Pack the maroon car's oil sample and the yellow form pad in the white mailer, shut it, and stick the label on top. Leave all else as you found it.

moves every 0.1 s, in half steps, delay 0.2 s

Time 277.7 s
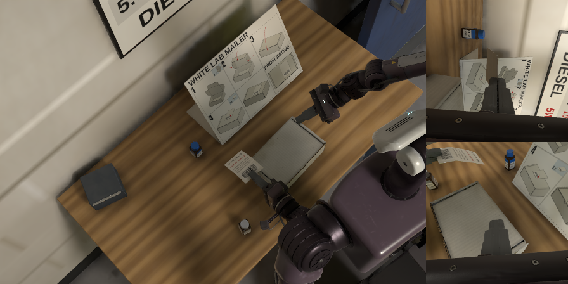C566 R540880439423559476470500595000e656797447 L504879395434517573489401513000e521848279

L607518546500492500500
L607518544500492500500
L593514538500494500500
L550506521
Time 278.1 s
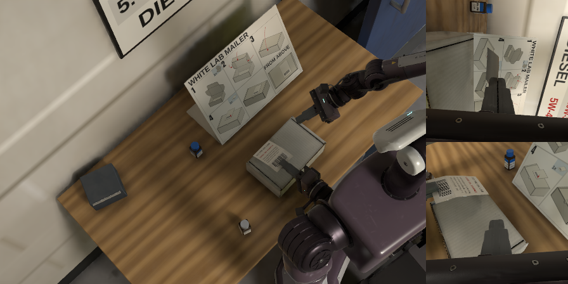C566 R540880439423559476470500595000e656797447 L528882405430516569489401512000e545854292

L512502504
hold
hold
hold
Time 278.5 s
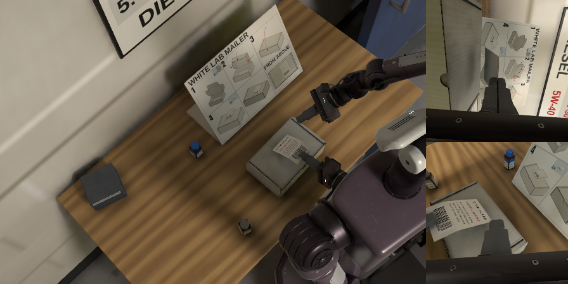C566 R540880439423559476470500595000e656797448 L541884411428516567489401511000e557853301

hold
L498502498
L496502496
hold
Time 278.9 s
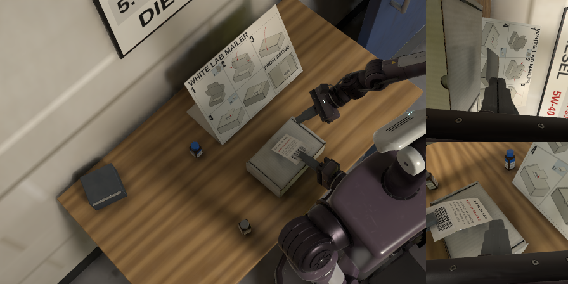C566 R540880439423559476470500595000e656797447 L540884411428516568489401511000e556853301

hold
hold
R496500494 L500502498
R480508482 L494516504
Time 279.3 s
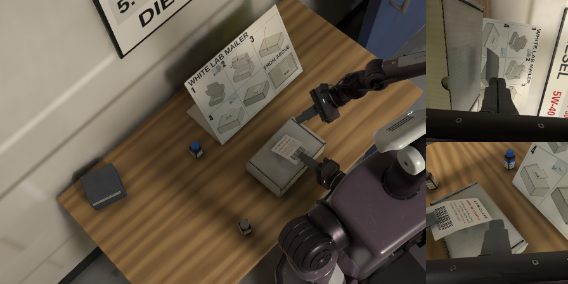C566 R540880439423559476470500595000e656797447 L540885411428516568489401511000e556853301

R459514469500498500500 L486530508
R449518463 L486534506
R449520461500498500500 L494532502e490508518
R455526461 L500528498e488508518
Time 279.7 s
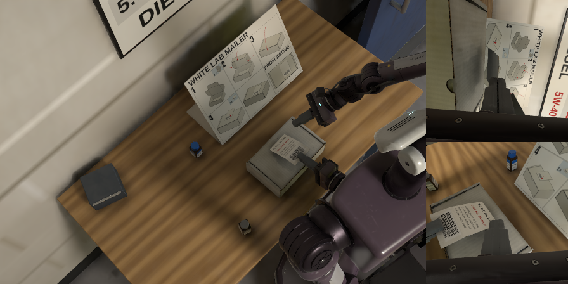C566 R535882435423559475470500595000e652800449 L539888412428516568489401511000e556854303

R461536465502498500500 L502524496e492504514
R471548473 L502514496
R484556482500500500500
R494548490
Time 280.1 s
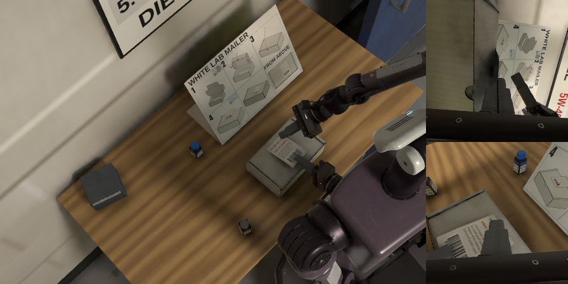C566 R525888428423559474468500595000e641806451 L538895412428516568489401511000e554855306

R498534496
R500516498
hold
hold
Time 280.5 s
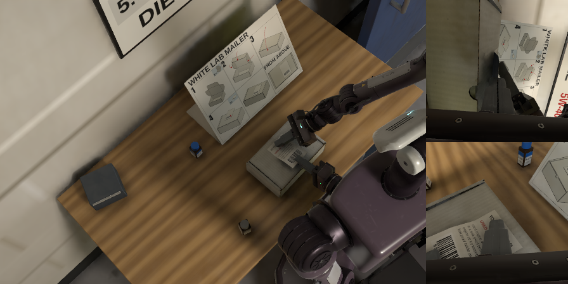C566 R522898426423558474468500595000e636812450 L538895412428516568489401511000e555855306

hold
L500498498500500500514
hold
hold
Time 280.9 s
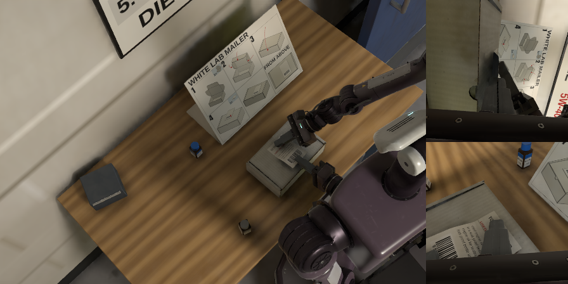C566 R522898426422557474468500595000e636812450 L538895412428516568488401511000e554855307

hold
hold
hold
hold
hold
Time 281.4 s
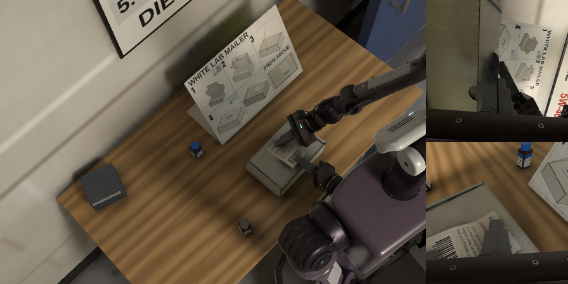C566 R522898426422557474468500595000e636812450 L538895412428516568488401511000e554855307

L502498496
L520494480e498500494
L535488461500502502500e504496480
L531482453492506506500e503490458
